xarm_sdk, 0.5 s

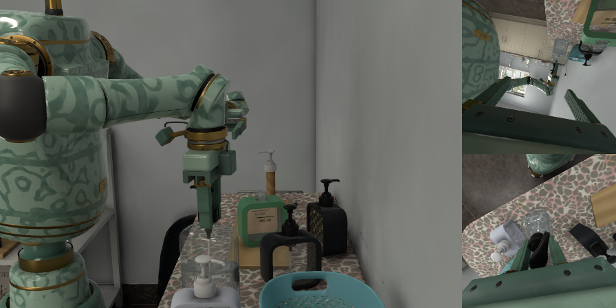R 439 -329 946, 1 1 -100, 22 97 1, 34. L 393 118 1003, -19 -97 -17, 98 -19 1, 110. Base. Camera 553 -1241 1260, -8 97 -22, 100 8 -3
right.set_servo_cartesian([439.5, -329.1, 945.6, 179.3, 0.4, 167.1])
right.set_gripper_position(260)
left.set_servo_cartesian([393.2, 117.9, 1003.4, 177.9, 80.0, 76.7])
left.set_gripper_position(849)
base.move(0.0, 0.0, 0.0)

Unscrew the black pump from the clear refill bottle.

right.set_servo_cartesian([422.1, -231.2, 998.9, 178.8, 0.3, 168.6])
right.set_gripper_position(181)
left.set_servo_cartesian([392.3, 118.5, 1003.3, 177.6, 80.0, 76.4])
base.move(0.0, 0.1, 0.0)
